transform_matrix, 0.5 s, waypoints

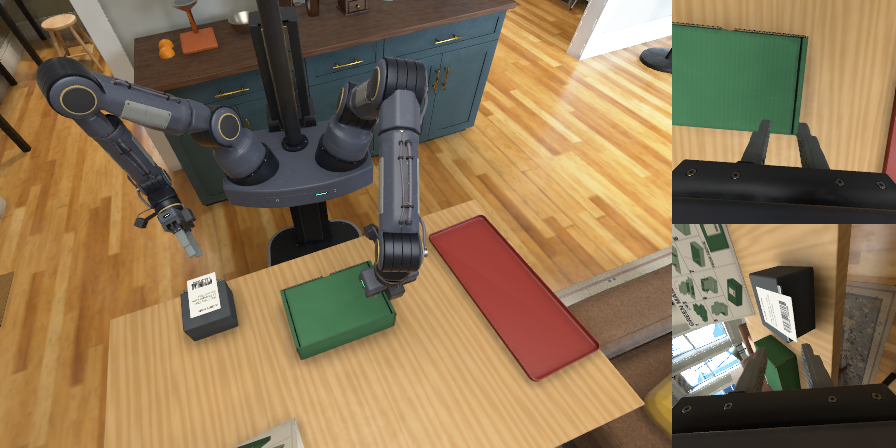R 334 -306 126, 77 37 -52, -55 -3 -84, 40. L 552 158 164, -20 -5 -98, -19 98 -1, 32. Base. Camera 924 42 901, -62 4 -78, 15 99 -6
right matrix: 0.331 -0.545 0.770 0.334 -0.927 -0.034 0.374 -0.306 -0.177 -0.838 -0.517 0.126; gripper: 0.040
left matrix: -0.961 -0.191 -0.200 0.552 -0.186 0.982 -0.045 0.158 0.205 -0.006 -0.979 0.164; gripper: 0.032
base: 0.000 0.000 0.000

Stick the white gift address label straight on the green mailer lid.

right matrix: 0.408 -0.489 0.771 0.358 -0.903 -0.094 0.418 -0.309 -0.132 -0.867 -0.480 0.093
left matrix: -0.961 -0.190 -0.199 0.552 -0.184 0.982 -0.045 0.158 0.204 -0.006 -0.979 0.164
base: 0.000 0.000 -0.001
